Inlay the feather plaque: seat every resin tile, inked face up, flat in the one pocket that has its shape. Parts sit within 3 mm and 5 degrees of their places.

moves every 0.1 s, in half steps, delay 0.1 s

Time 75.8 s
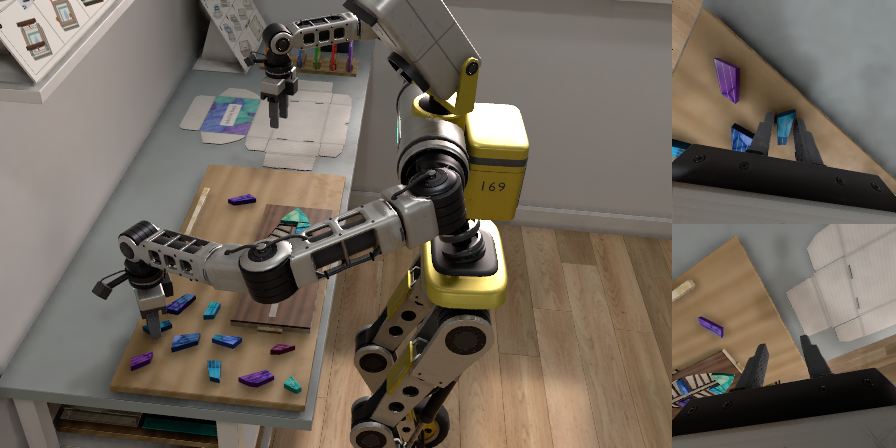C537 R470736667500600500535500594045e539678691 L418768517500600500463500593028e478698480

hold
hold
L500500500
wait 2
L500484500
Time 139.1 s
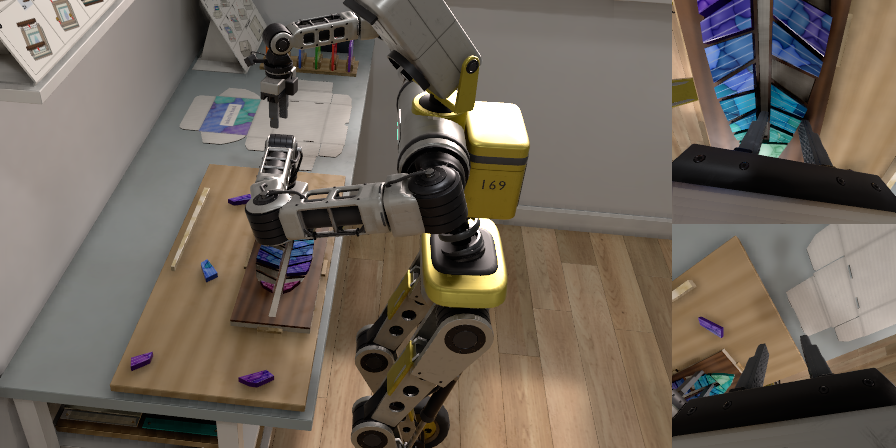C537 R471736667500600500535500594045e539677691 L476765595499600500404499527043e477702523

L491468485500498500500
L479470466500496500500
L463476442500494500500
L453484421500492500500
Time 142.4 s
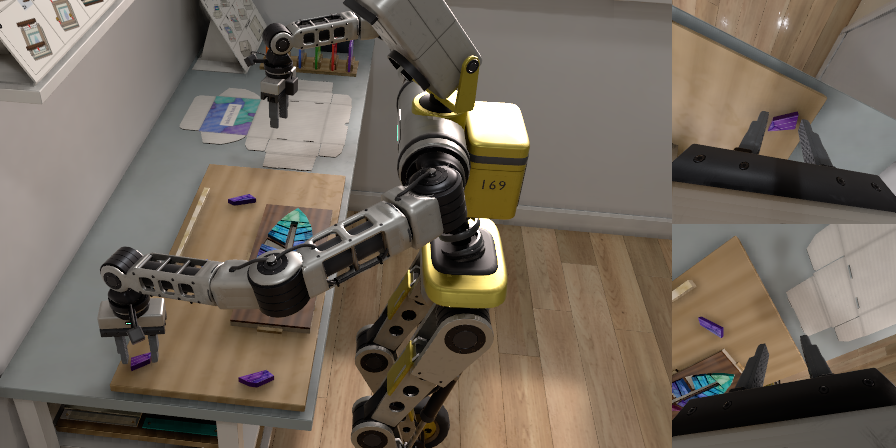C537 R471736667500600500535500594045e539677691 L416766495501600500401501490043e482696472

L501512498
hold
L500502500
L499500502499500502490
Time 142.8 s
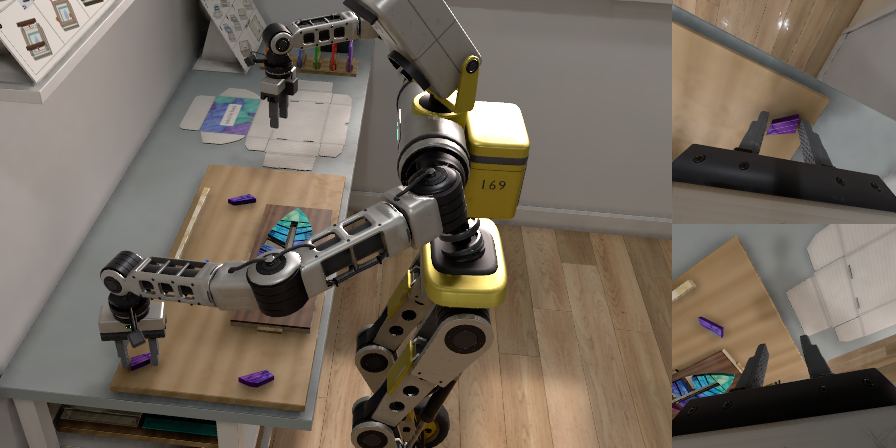C537 R470736667500600500535500594045e539677691 L416768494501600500401501490043e482697472

hold
L500500500500500500497
hold
hold
L500484500
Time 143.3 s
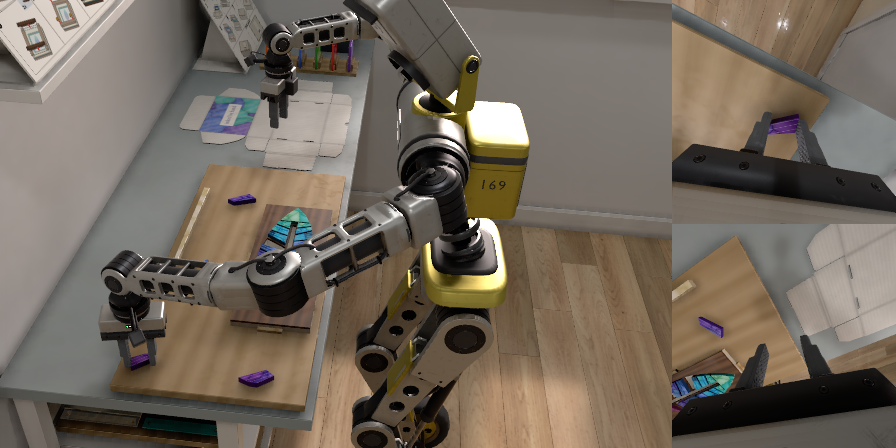C537 R470736667500600500535500594045e539677691 L416768495500600499401500490035e482697472

L502468501
L513460510500502500500
L530464524500504500500
L552470542500506500500
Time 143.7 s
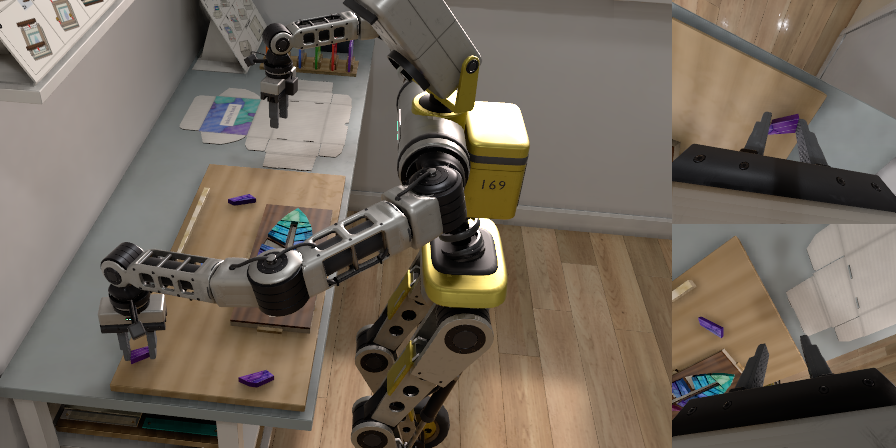C537 R470736667500600500535500594045e539677691 L418762496500600499400500491035e484694468

L573478557500506500500
L586486570500508500500
L593492577501510498500
L598498580501510498500
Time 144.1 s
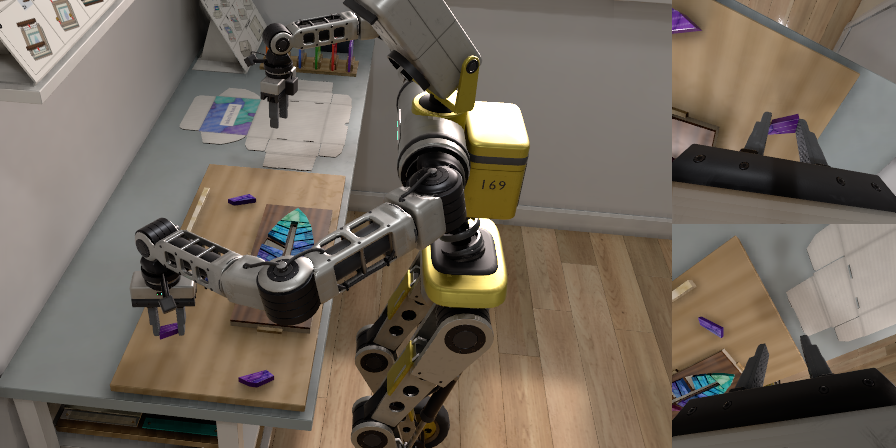C537 R471736667500600500535500594045e539677691 L433757509499600499400499496035e488693462

L600500581501510498500
L600500581501510498500e493504512
L597500582498510499500e485504521
L597502582498510499500e480512532
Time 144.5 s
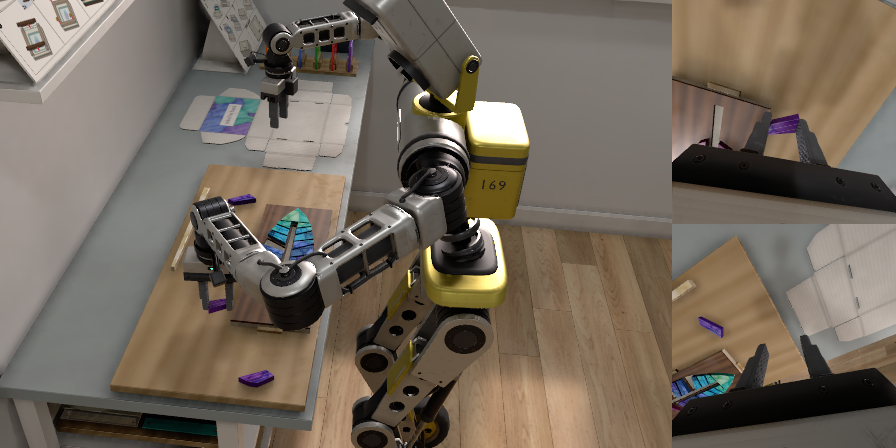C537 R470736667500600500535500594045e539677691 L454757526500600499400500503035e487694463

L597502579501510498500e477514540
L593504574501510498500e476516546
L584506569500510500500
L568508557501508498500
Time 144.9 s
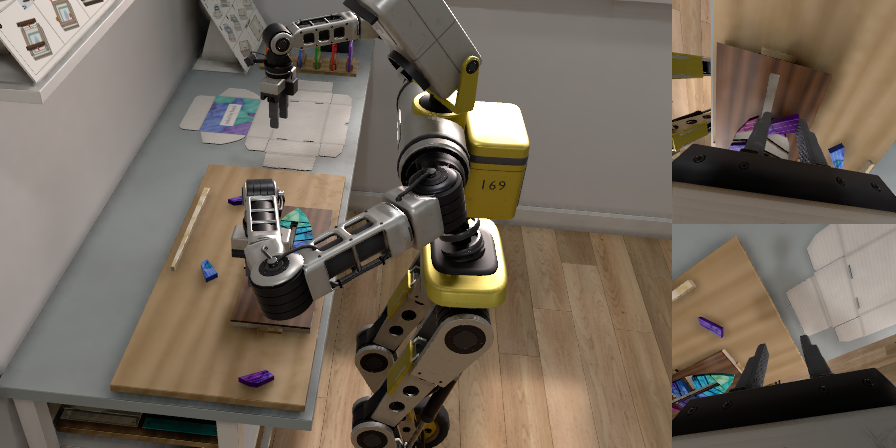C537 R471736667500600500535500594045e539677691 L474758543500600499401500511035e482697473

L551510543501506498500
L534510528
L520510517
L507508507
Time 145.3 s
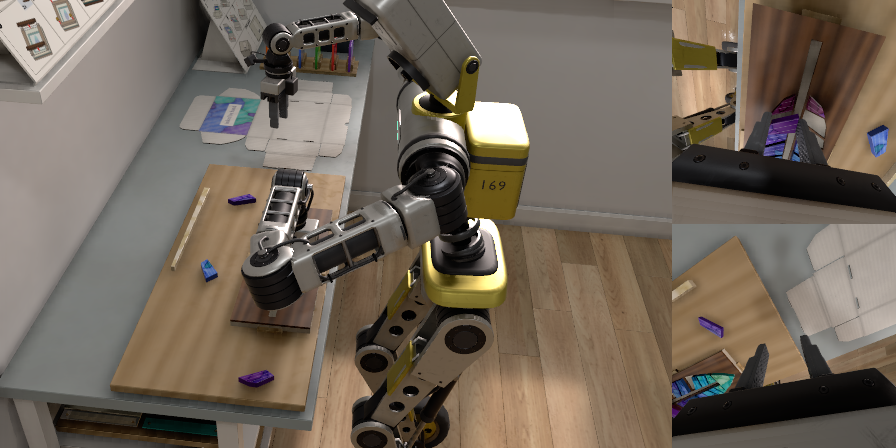C537 R470736667500600500535500594045e539677691 L484760551500600499401500514035e480700480

L502508501
L500506500
hold
hold
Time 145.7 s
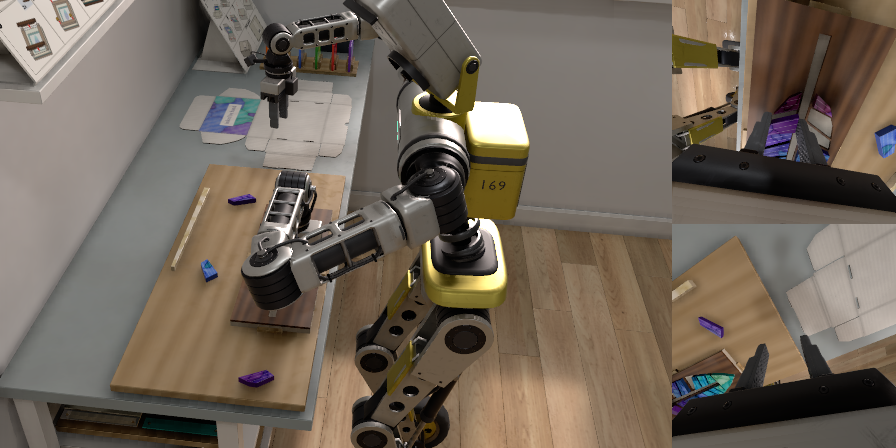C537 R470736667500600500535500594045e539677691 L485761552500600499401500514035e480701480

L500500500
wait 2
L500502500500502500500
L501508498
L501512498500502500500
L500512500
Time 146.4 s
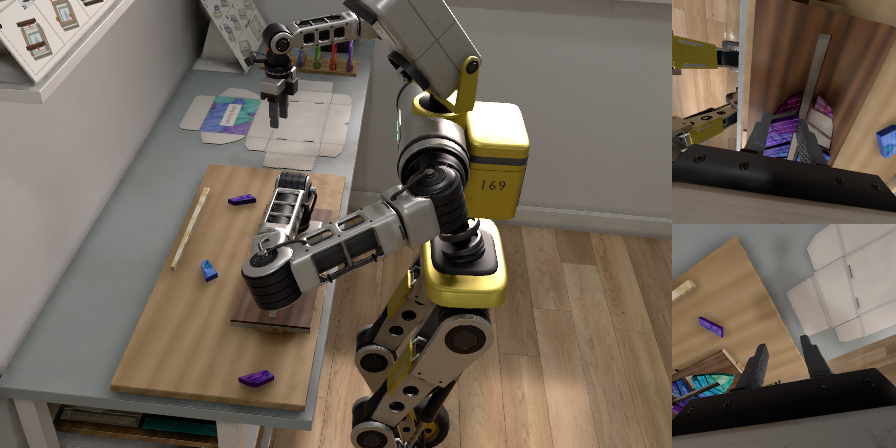C537 R471736667500600500535500594045e539677691 L485762552500600499401500515035e480702480

L500512500
L502512501
L500510500
L500506500
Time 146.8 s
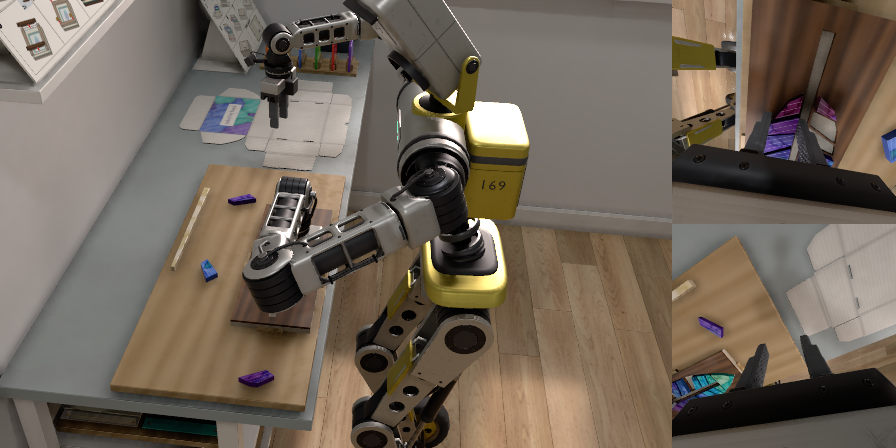C537 R471736667500600500535500594045e539677691 L485765552500600499401500516035e480703480

L500502500500500500504
L500502500
hold
hold
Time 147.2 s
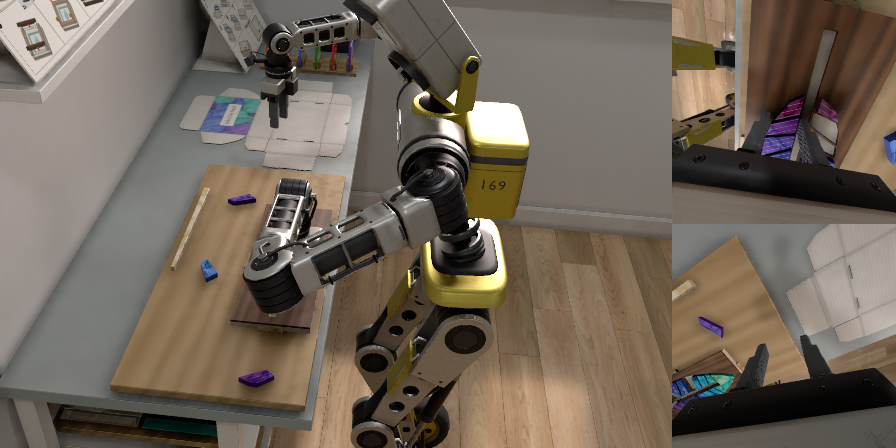C537 R470736667500600500535500594045e539677691 L485765552500600499401501516039e480703480

hold
hold
L500488500
L499476497502498501500
L496470483501486503500
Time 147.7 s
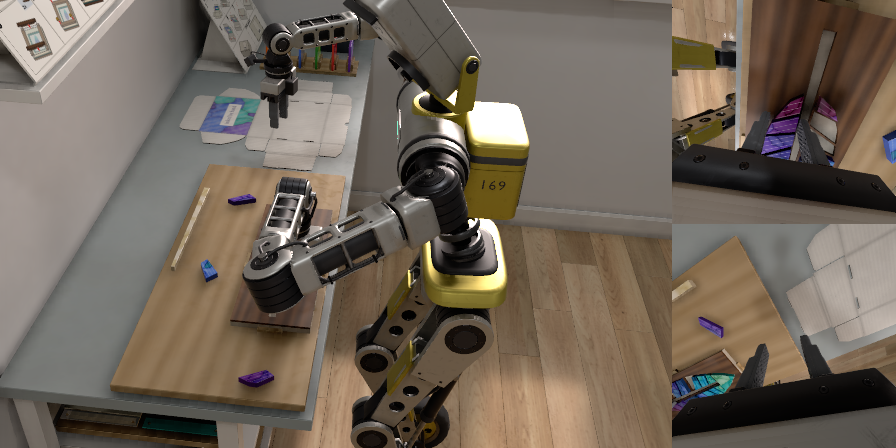C537 R470736667500600500535500594045e539677691 L485763551500600500401500515039e480702479

L491472466500470500500
L485476441500448500500
L480482419500428500493
L476490402500412500500
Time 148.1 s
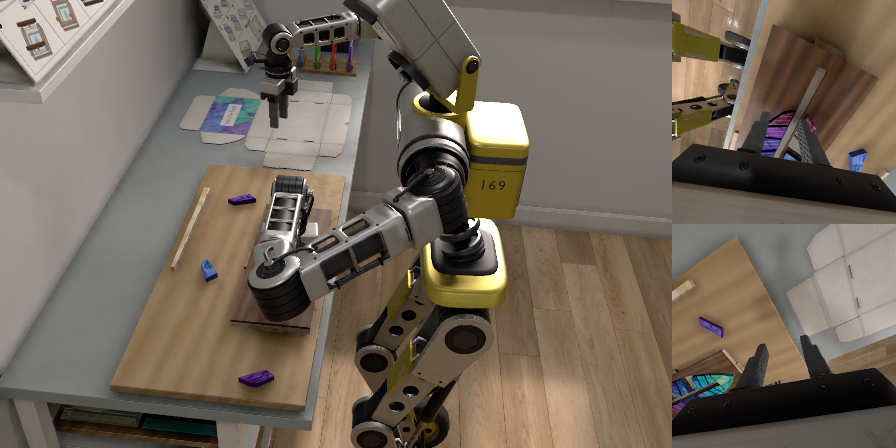C537 R470736667500600500535500594045e539677691 L482758540500600500402500479032e486699467

L471494395500404500500
L472498390500402500500
L473500389498400499500
L473502389498400499500
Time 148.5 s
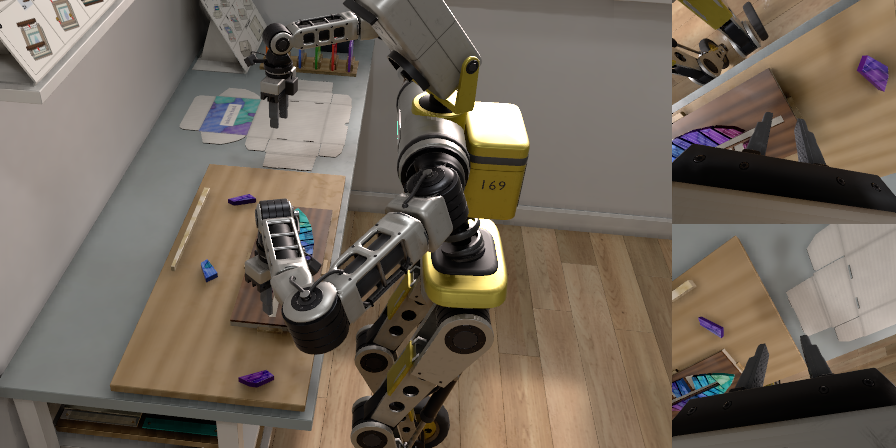C537 R471736667500600500535500594045e539677691 L476757517500600500441500419032e501696449

L472502390499402502500e572468446
L473506396499408502500
L476508407500414500500
L479514423500430500500
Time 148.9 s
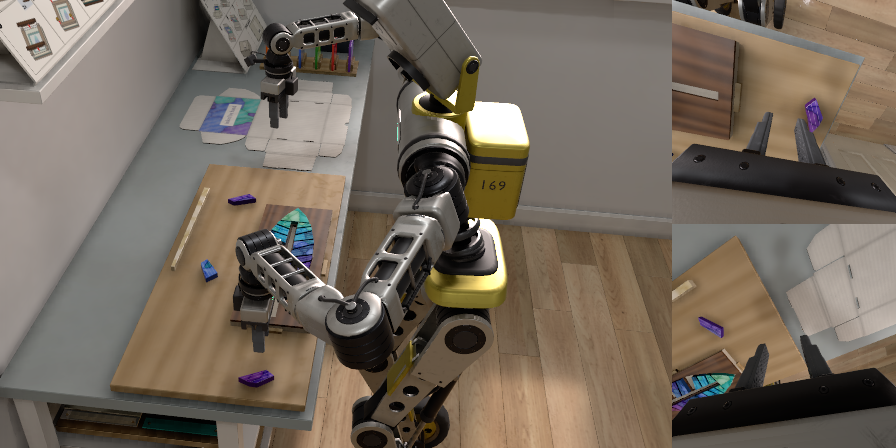C537 R471736667500600500535500594045e539677691 L471758494500600500506500400032e516690439

L485518441499448502500
L491518461499466502500
L495518478498480499500
L496516491
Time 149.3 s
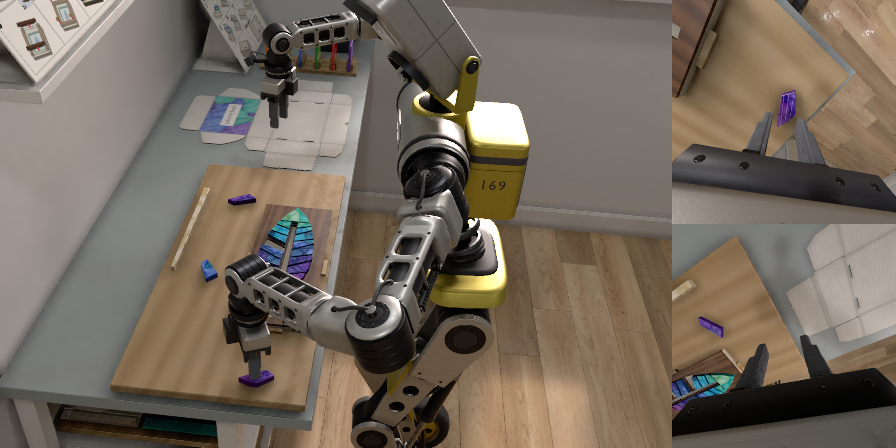C537 R471736667500600500535500594045e539677691 L468762485500600500534500406032e520689437

L498514499500498500500
L500510500
hold
L500502500
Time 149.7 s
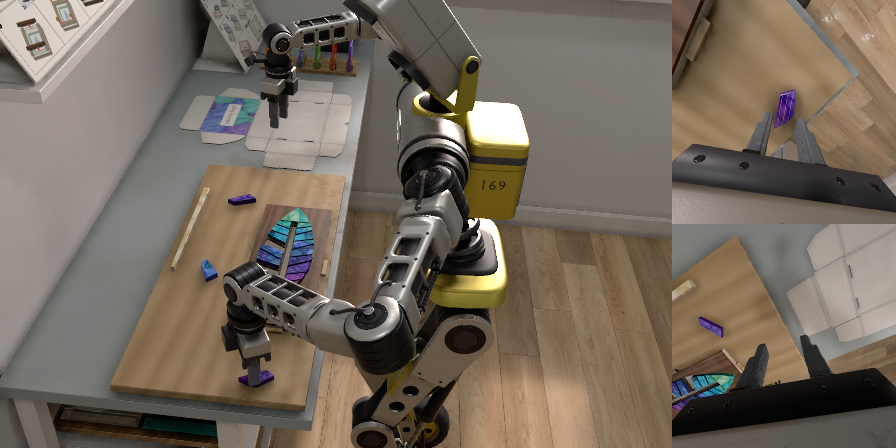C537 R471736667500600500535500594045e539677691 L468764485500600500535500406032e520690438

hold
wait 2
L500508500
L498516499
L498518499
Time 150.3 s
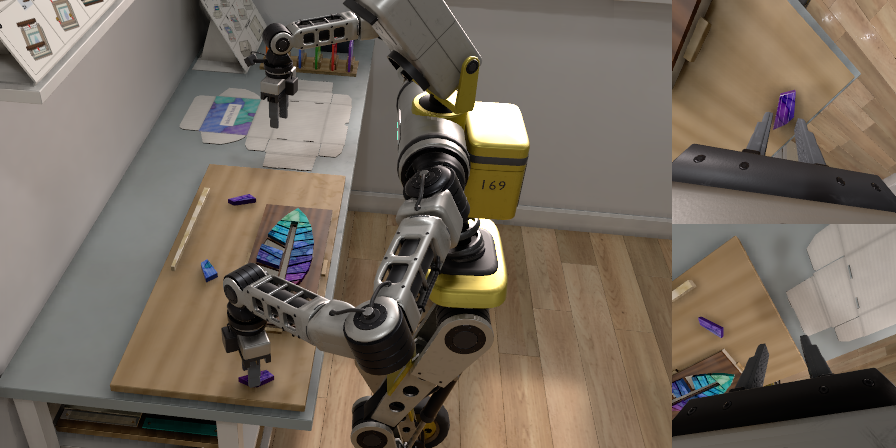C537 R471736667500600500535500594045e539677691 L468766485500600500535500406032e519691438

L500514500
L500510500
L500506500
hold
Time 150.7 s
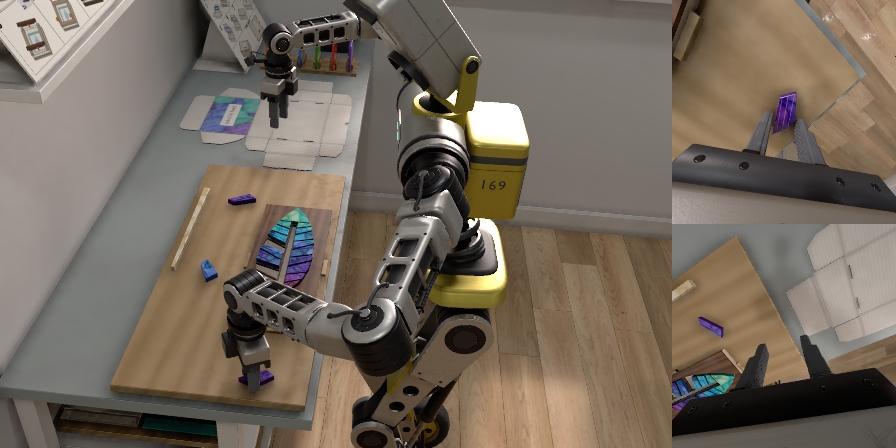C537 R470736667500600500535500594045e539677691 L468768485500600500535500406032e519691438

hold
L500500500499500502491
hold
hold
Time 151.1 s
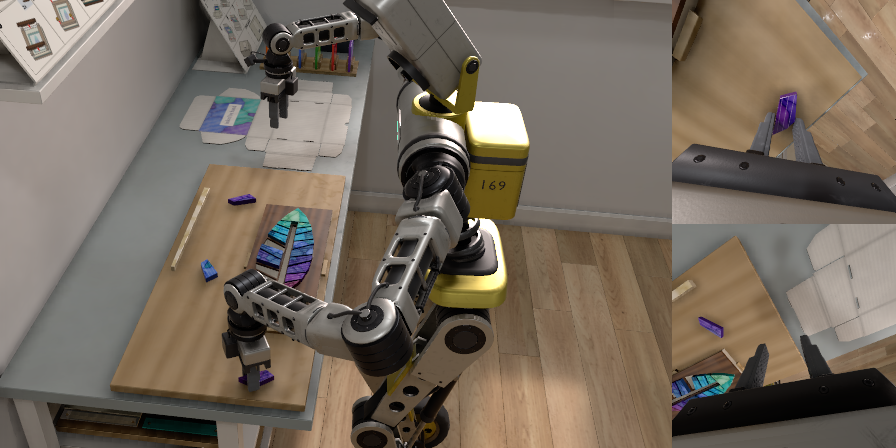C537 R471736667500600500535500594045e539677691 L468768485499600500535500406024e519691438

hold
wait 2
L500484500
L501468503
L498460518500506500500
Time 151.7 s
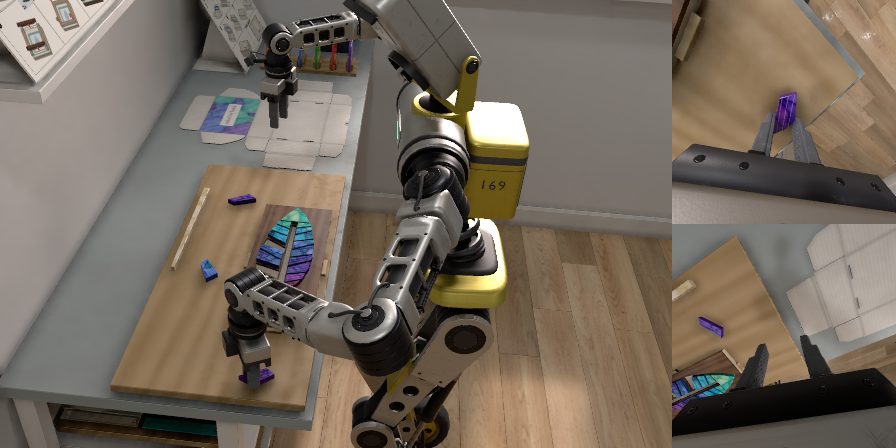C537 R470736667500600500535500594045e539677691 L468765485499600500535500406024e520690438

L498462537501514498500
L499470563501524498500
L499478584500534500500
L499486603500540500500e429518543
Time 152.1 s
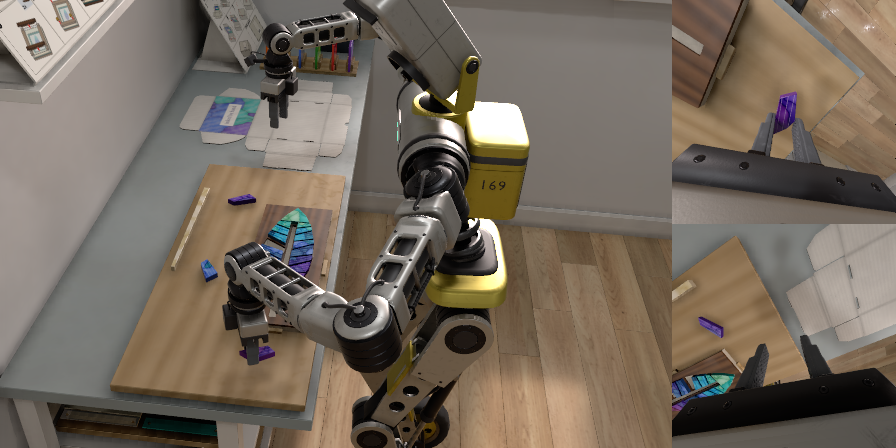C537 R471736667500600500535500594045e539677691 L468758497500600500519500402024e512692441

L498492612500544500500e420522556
L498496617500546500500e418524567
L500500618500546500500e419522577
L498500617500544500500
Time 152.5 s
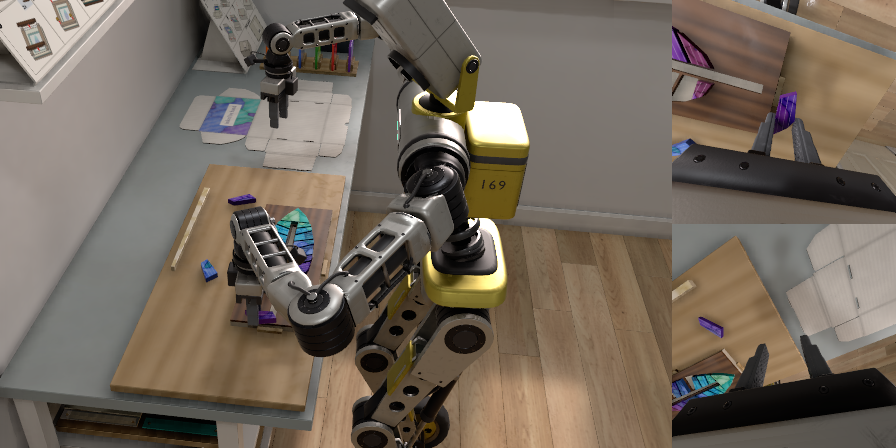C537 R471736667500600500535500594045e539677691 L468757522500600500486500401024e495697455

L499502615500544500500
L501504609502542501500
L499506600502540501500
L499508582500532500500
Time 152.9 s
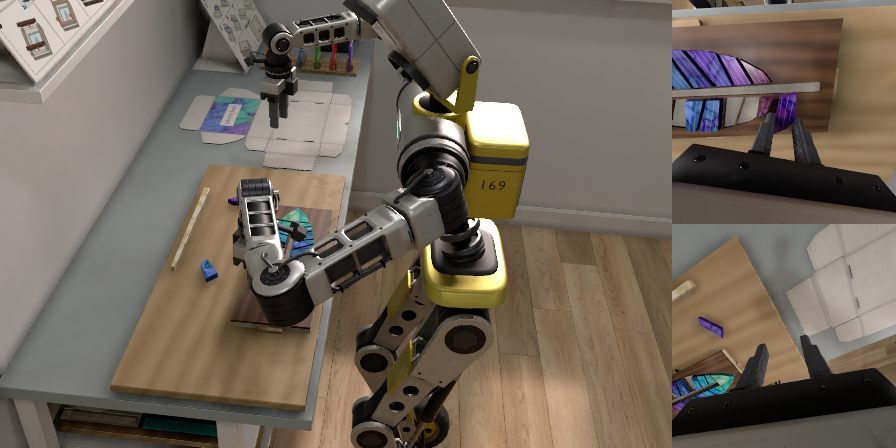C537 R470736667500600500535500594045e539677691 L467758545499600500456500410024e482701474

L500508561500524500500
L501510540503516499500
L500510523503510499500
L499510509
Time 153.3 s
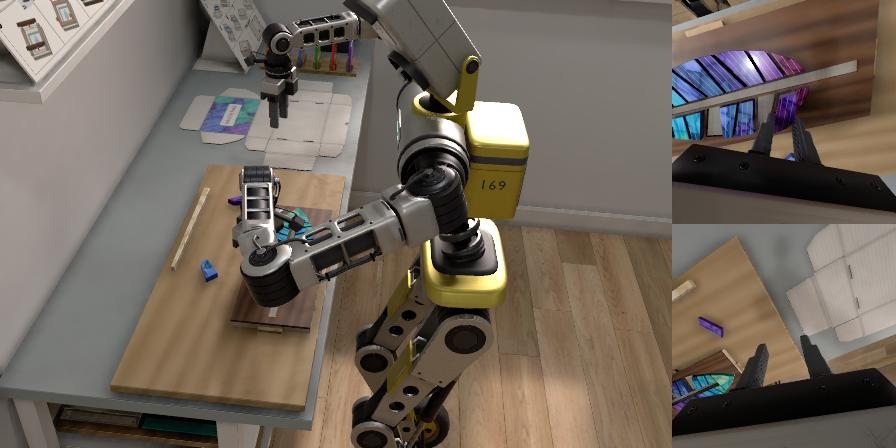C537 R470736667500600500535500594045e539677691 L467760555500600500444500417024e479702483

L501506503
L500504500
L500504500
hold
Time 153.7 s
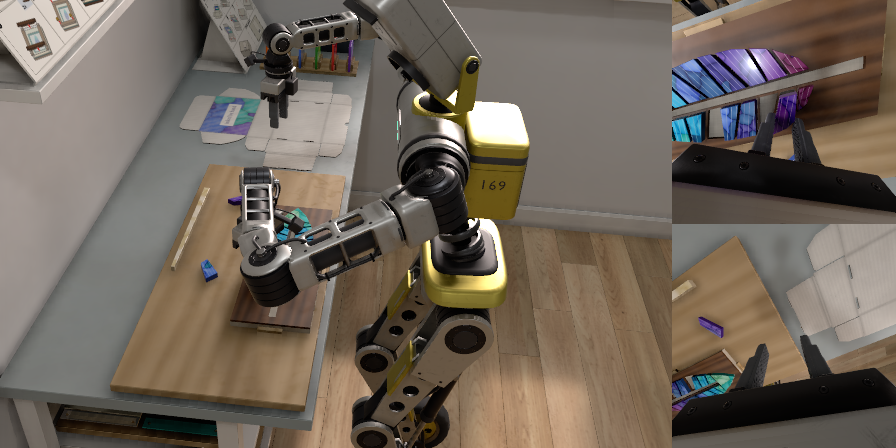C537 R470736667500600500535500594045e539677691 L467761555500600500444500417024e479703483

hold
hold
L500502500499500502500
L500506500
L500510500
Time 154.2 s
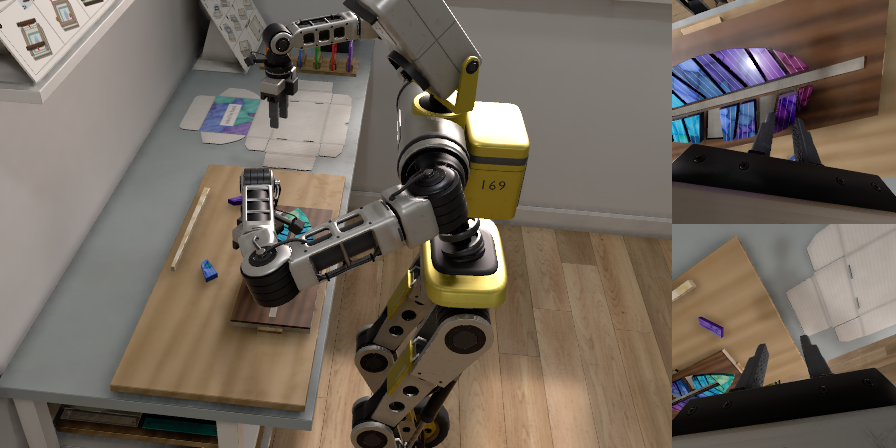C537 R471736667500600500535500594045e539677691 L467762555499600500444499417024e479703484

L498512499
L498512499
L500510500
L500508500
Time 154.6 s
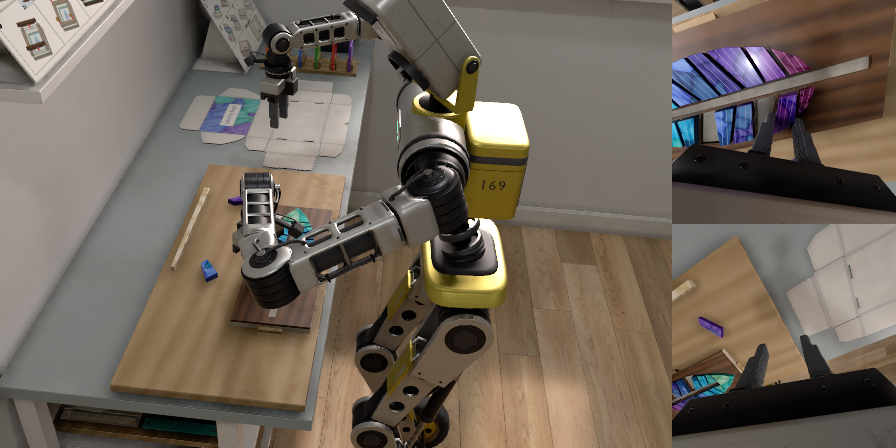C537 R471736667500600500535500594045e539677691 L467764555499600500444500417024e479704484

L500506500
L500504500500498500505
hold
L500500500
